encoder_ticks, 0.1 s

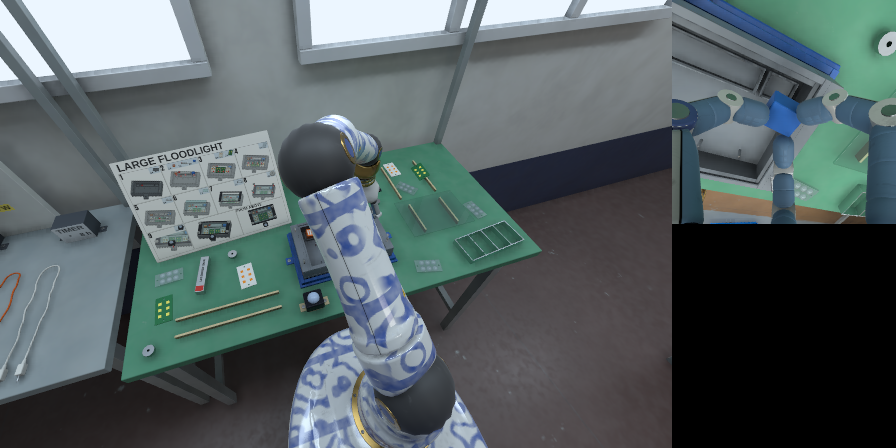R joints -22 42 -47 101 39 46 50, 550 -116 894, 12 -8 -99, -4 -100 7, 26, tips 0 -21 132, 18 9 132, -19 10 133. Torso joints 518. Base. Camera 13 128 1538, 61 -19 -77, -29 -96 0
1795,2525,1513,3202,2492,2566,2619,26,0,-21,132,18,9,132,-19,10,133,518,0,0,2048

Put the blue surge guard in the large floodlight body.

1808,2534,1532,3210,2497,2542,2581,11,0,-18,130,10,8,128,-10,6,128,518,0,0,2048
